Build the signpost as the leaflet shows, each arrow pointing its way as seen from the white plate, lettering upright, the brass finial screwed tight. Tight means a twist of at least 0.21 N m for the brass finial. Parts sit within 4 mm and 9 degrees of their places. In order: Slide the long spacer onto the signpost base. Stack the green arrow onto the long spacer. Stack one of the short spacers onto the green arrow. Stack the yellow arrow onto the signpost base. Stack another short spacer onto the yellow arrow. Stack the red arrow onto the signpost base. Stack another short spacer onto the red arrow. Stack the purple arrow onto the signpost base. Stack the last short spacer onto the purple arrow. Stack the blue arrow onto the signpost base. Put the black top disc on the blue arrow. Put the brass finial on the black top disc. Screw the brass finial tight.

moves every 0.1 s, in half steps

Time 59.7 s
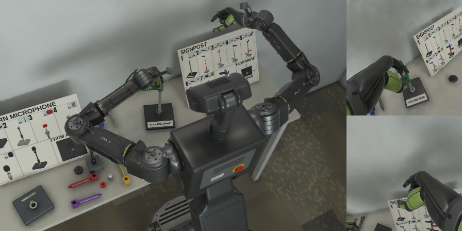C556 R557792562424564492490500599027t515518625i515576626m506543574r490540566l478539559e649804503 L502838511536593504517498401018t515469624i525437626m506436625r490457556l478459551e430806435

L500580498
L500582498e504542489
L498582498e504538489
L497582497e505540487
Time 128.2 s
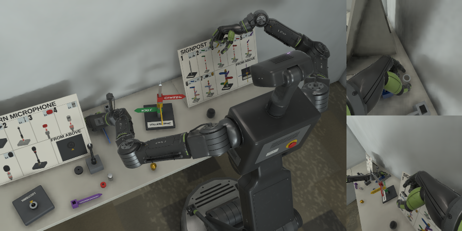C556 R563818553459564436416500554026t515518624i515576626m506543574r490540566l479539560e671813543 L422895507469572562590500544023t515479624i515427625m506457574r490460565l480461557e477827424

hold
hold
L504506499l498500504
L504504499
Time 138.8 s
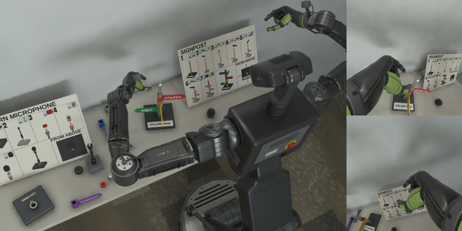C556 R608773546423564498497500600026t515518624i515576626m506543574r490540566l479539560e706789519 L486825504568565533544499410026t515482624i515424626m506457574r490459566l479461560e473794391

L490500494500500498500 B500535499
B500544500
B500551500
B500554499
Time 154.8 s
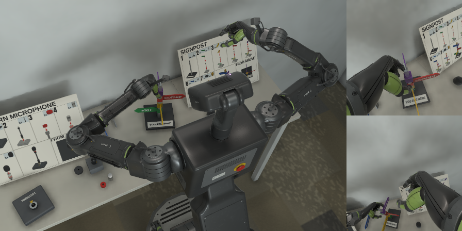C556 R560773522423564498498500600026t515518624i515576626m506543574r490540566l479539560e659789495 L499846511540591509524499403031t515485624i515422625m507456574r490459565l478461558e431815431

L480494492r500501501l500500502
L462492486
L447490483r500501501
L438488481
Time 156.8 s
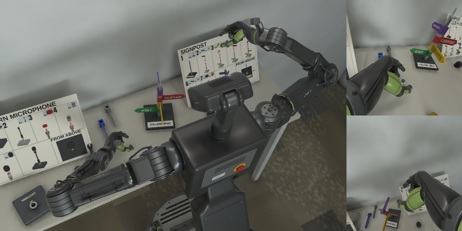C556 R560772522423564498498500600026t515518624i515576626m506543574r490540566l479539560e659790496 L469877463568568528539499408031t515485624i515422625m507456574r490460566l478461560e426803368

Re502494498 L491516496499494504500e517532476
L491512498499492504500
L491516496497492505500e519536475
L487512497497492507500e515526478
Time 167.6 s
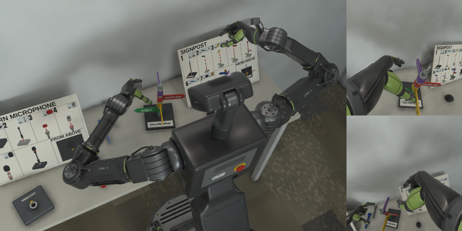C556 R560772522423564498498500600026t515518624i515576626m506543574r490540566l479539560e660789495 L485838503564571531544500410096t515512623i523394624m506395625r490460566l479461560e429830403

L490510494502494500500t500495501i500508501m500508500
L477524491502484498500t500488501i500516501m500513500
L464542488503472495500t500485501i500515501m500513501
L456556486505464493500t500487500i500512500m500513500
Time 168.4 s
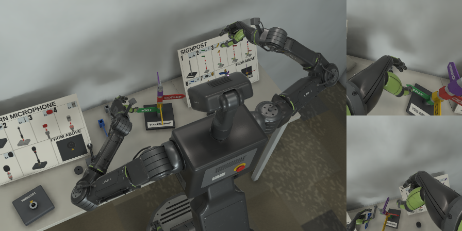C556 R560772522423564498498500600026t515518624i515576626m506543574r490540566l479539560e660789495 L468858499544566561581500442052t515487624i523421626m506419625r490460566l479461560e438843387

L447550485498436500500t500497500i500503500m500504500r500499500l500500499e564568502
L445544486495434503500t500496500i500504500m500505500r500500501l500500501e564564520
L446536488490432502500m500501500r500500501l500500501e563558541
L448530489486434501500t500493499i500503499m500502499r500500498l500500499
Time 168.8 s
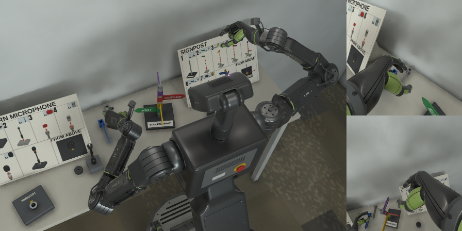C556 R560772522423564498498500600026t515518624i515576626m506543574r490540566l479539560e659789495 L455868497509569572599500487046t515484624i523423626m506422625r490460566l479461560e452856390

L449524493484436500500t499500500i501500500m500501500r500500499l500499500
L454522496481438498500t500501500i500499500l500500501
L462520496483446496500r500500501l500500501
L469518497484458493500e523504564
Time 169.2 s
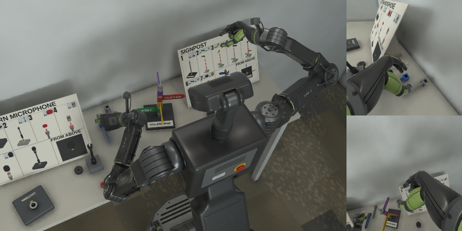C556 R560773522423564498498500600026t515518624i515576626m506543574r490540566l479539560e659789495 L443874495479577560595500532045t515483624i524423625m506423625r490460565l478461560e463863405

L477516497487470495500e509498547
L483512498491482496500e507498531
L491506498495492497500
hold
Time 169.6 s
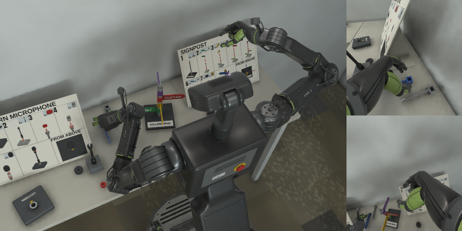C556 R560773522423564498498500600026t515518624i515576626m506543574r490540566l479539560e660789495 L439878495473582550588500547045t515483624i523423625m506423625r490460566l478461560e464863412

hold
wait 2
L500498500
L500496500
hold
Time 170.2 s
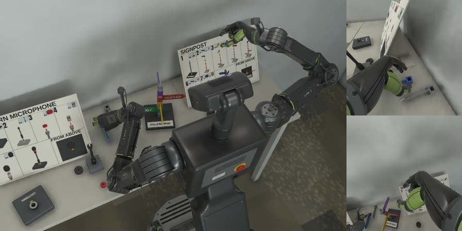C556 R560773522423564498498500600026t515518624i515576626m506543574r490540566l479539560e660789495 L439877495473582550589500547045t515483624i523423625m506423625r490460566l478461560e464863412

hold
hold
L492510500t500498500i500501500
L484524504500502500500t500494500i500503500m500503500r500500499l501500499
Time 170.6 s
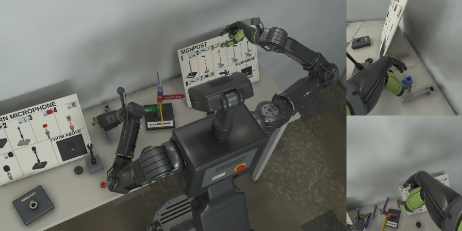C556 R560773522423564498498500600026t515518624i515576626m506543574r490540566l479539560e660789495 L438879496474582550589500546044t515482624i523423625m506423625r490460566l478461560e464863412

L481534506t500499500i500501500m500501500r500500501l501500500
L481538506500502500500t500495500i500503500m500503500r500500499l500500499
L488538503t500499500i500503500m500503500r500500501l500500501
L494534499t500497500i500502500m500502500r500500499l500500499
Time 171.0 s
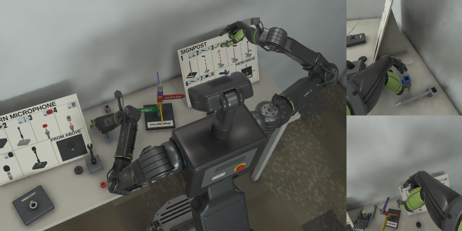C556 R560773522423564498498500600026t515518624i515576626m506543574r490540566l479539560e660789495 L435888497474583550589501545036t515478624i523427625m506427625r490460566l479461560e465863411

L498526500t500501500m501500500r500500501l501500500
L498518500i500501500m500501500e497500497
hold
L498500498m500501500
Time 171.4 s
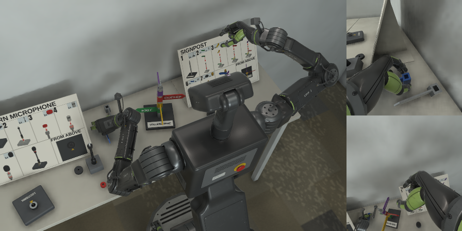C556 R560773522423564498498500600026t515518624i515576626m506543574r490540566l479539560e660789495 L435891497474582550589500545036t515479624i523428625m506428625r490460566l479461559e465864410

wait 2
Lt500495500i500505500m500505500
hold
Li500505500m500505500
Lt500496500i500505500m500505500
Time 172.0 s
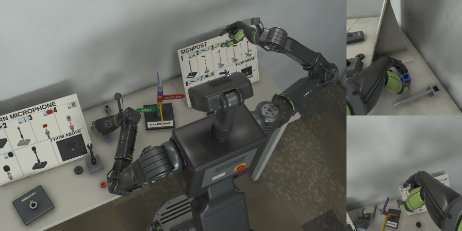C556 R560772522423564498498500600026t515518624i515576626m506543574r490540566l479539560e659789495 L435891497474582550589500545027t515474624i523433625m506433625r490460566l479461559e465864410

Lt500496500i500505500m500505500
Lt500496500i500505500m500505500
Lt500499500i500501500m500501500
Lt501488497i499505499m499505498r500500499l500500499
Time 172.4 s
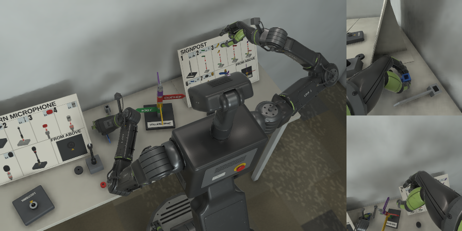C556 R560773522423564498498500600026t515518624i515576626m506543574r490540566l479539560e659789495 L435891497474582550589500545022t515473625i524437626m507436626r490460566l479461559e465864410

Lt502476492i499510496m499510495r500500497l500500497
Lt503469487i498515494m499514493
Lt503470488r500500497
Lt503470488i498516494m499515493r500500497l501500498
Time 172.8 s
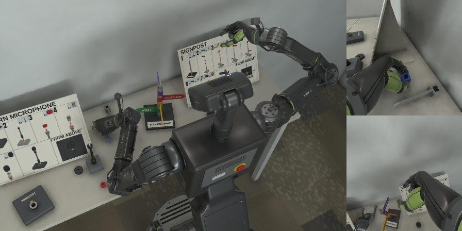C556 R560773522423564498498500600026t515518624i515576626m506543574r490540566l479539560e659789495 L435891497474582550589500545018t516470624i524437625m506437625r490460563l479461557e465864410

Lr500500497l501499498
Lr500500497l500499498
Lm500515494r500500497l500500498
L502496498l500500498
L503482497502504502500r500499498l500499498
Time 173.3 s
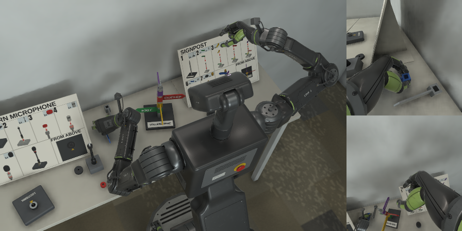C556 R560773522423564498498500600026t515518624i515576626m506543574r490540566l479539560e659789495 L435891497474582550589500545018t516470624i525438625m506437625r491460559l479460553e465864410

L508466500502510502500
L521450503507522503500
L538438506509538504500r499499499l500499499
L553440506511552504500e465484455
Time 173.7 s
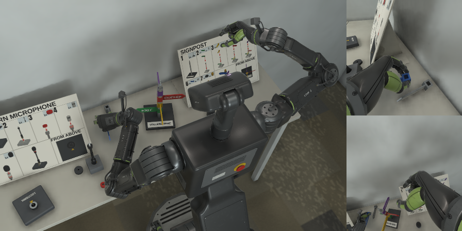C556 R560773522423564498498500600026t515518624i515576626m506543574r490540566l479539560e660789495 L440881499482580558596501529018t516470624i525438625m506437625r490459557l479459552e462863406

L559444507513560501500e455478447
L561450507514564499500r500499499l500500499e453472445
L559454505512564499500e450466450
L557448505510566498500e444456460
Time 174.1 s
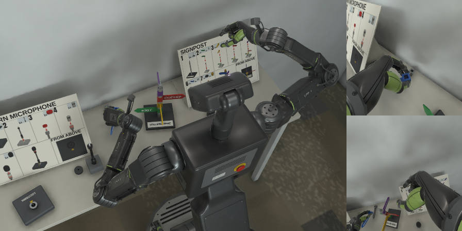C556 R560773522423564498498500600026t515518624i515576626m506543574r490540566l479539560e660789495 L455870501511574567598501482018t516470624i525438625m506437625r490458556l478458551e452857395

L556446504507566496500e442448470
L554442504505562497500e441442485
L555438506503562497500e441438501
L555432508500560500500e445438519
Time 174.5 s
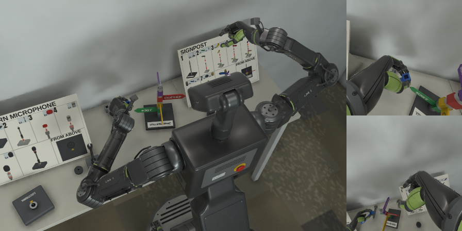C556 R560772522423564498498500600026t515518624i515576626m506543574r490540566l479539560e659789495 L469858502543571556579500439018t516470624i525438625m506437625r490458556l478458551e439845392

L551424509498556502500
L552416511497554505500
L551410515494552508500
L550404521494550510500
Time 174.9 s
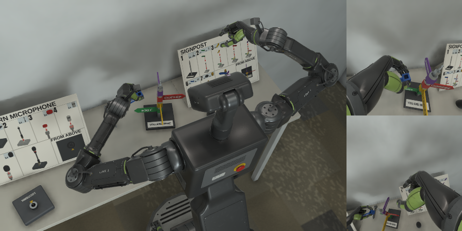C556 R560772522423564498498500600026t515518624i515576626m506543574r490540566l479539560e659789495 L481841504558575532548500412018t516470624i525438625m506437625r490458556l478458551e431833404

L549400524494546512500
L542412523495540513500
L531428520497532513500
L520448516498522509500
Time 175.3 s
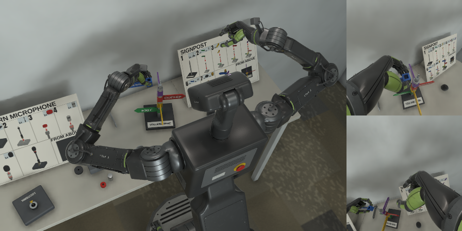C556 R560773523423564498498500600026t515518624i515576626m506543574r490540566l479539560e659789495 L490822509557581511519500402018t516470624i525438625m506437625r490458556l478458551e431823424

L510468510499514504500
L503484503500508502500
hold
L500498498
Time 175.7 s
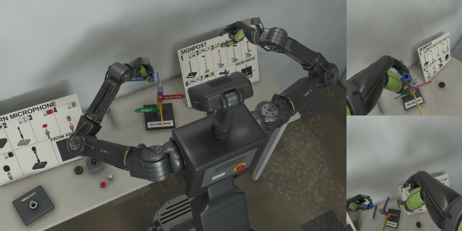C556 R560772522423564498498500600026t515518624i515576626m506543574r490540566l479539560e660789495 L491818510556582507512499401018t516470624i525438625m506437625r490458556l478458551e432820429

hold
L502498498
L514498499502498502500
L529500500503498503500
L537502502503496503500
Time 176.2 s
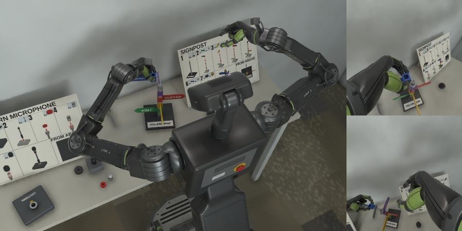C556 R560772522423564498498500600026t515518624i515576626m506543574r490540566l479539560e660789495 L494819511555583508513501401018t516470624i525438625m506437625r490458556l478458551e433820431

L542506503503496503500
L529512502503498503500
L514518499
L505524497
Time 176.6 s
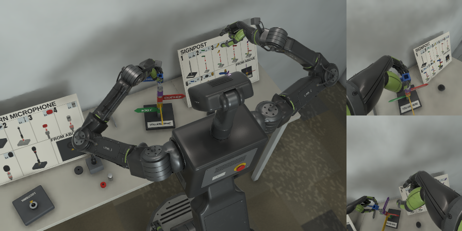C556 R561773523423564498498500600026t515518624i515576626m506543574r490540566l479539560e660789495 L501822512553584510515503401018t516470624i525438625m506437625r490458556l478458551e435822434

L499526496
L497528497
L500528498
L500530498i496516494m500515493r500499499
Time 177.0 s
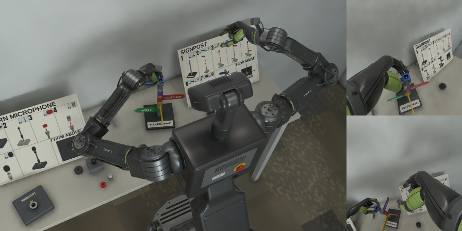C556 R560772522423564498498500600026t515518624i515576626m506543574r490540566l479539560e660789495 L501828512553584510515503401018t516470624i525438625m506437625r490458556l478458551e435826431

L499530496
L499524496
L498516498
hold
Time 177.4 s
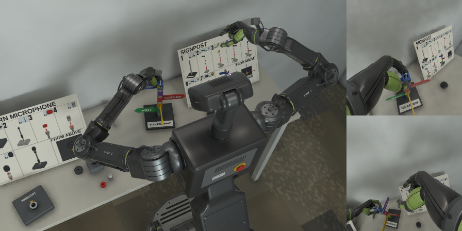C556 R560773522423564498498500600026t515518624i515576626m506543574r490540566l479539560e660789495 L501834512553584510515503401018t516470624i523438625m508437625r490457555l478458551e436829429

L499502496
hold
hold
Lt502477492i498512496m498511495
L500500498t500492498i499504499m499504499
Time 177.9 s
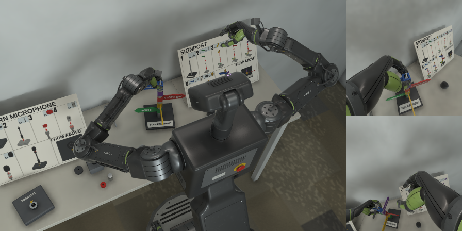C556 R560773522423564498498500600026t515518624i515576626m506543574r490540566l479539560e660789495 L501834512553584510515503401018t516471624i523437625m508437625r490457555l478458551e436829429

Lt500501500i500499500m500499500
Lt500503500i500497500m501497500
Lt500504500i500495500m501495500
Lt499510500i500488500m500488500r500501504l500501504
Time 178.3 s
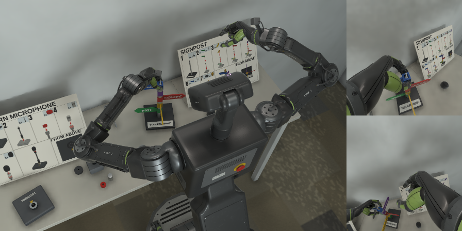C556 R560773522423564498498500600026t515518624i515576626m506543574r490540566l479539560e660789495 L501834512553584510515503401025t516474624i523434625m508434625r490457555l478458551e436829429

Lt499508500i501491500m499491500l500501503
Lt499505500i501495500r500502507l501502505
Lm499499500r500501503l500500503
Lm499500500r500500502l500500503
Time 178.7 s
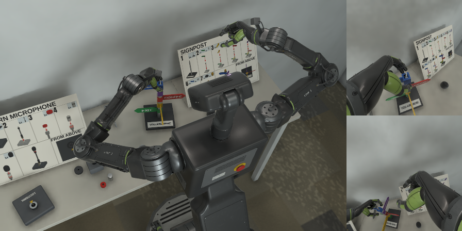C556 R560773522423564498498500600026t515518624i515576626m506543574r490540566l479539560e660789495 L501834512553584510515503401041t515481624i524425625m507425625r490459562l478460556e436829429

Lr500500502l500500503
Lt500499500l500500502
L499494496r500500502
L499482496r500500502l501500501
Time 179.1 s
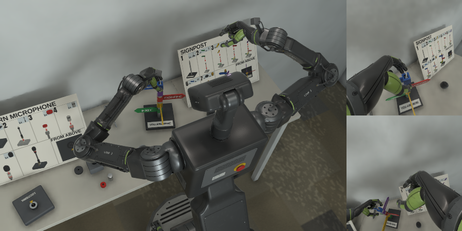C556 R560773522423564498498500600026t515518624i515576626m506543574r490540566l479539560e660789495 L501834511553584510515503401041t515481624i524425625m506425625r490459564l478460558e436829429

L500468498
L500452498
L500442498l500501501
L499446496
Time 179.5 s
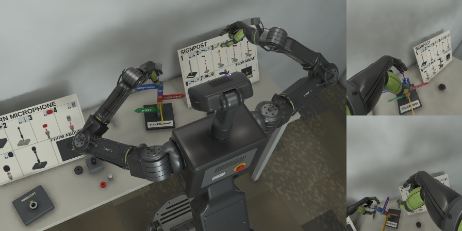C556 R560773522423564498498500600026t515518624i515576626m506543574r490540566l479539560e660789495 L501823512553584510515503401040t515481624i524425625m506425625r490459565l479461560e435824433

L499460496
L500478498
hold
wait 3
L499498496
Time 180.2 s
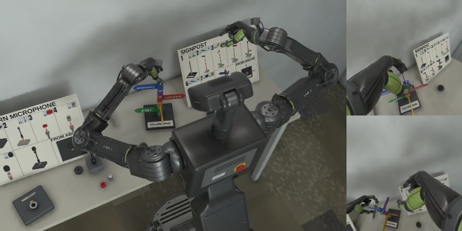C556 R560773522423564498498500600026t515518624i515576626m506543574r490540566l479539560e660789495 L501819512553584510515503401040t515481624i524425625m506425625r490459566l478461560e435821435

L497498495
hold
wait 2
Lt500501500i500499500m500501500
Lt499508501i498491502m499510495
